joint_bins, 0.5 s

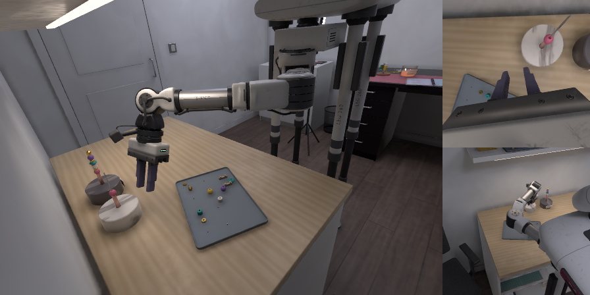R joints -32 97 90 84 105 80 -65, 900 -81 109, 40 8 -91, 19 -98 -1, 31. Torso joints 583. Base. Camera 1066 414 458, -60 -64 -48, -69 71 -9

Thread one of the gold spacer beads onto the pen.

75 121 136 175 140 117 119 70 128 128 128 128
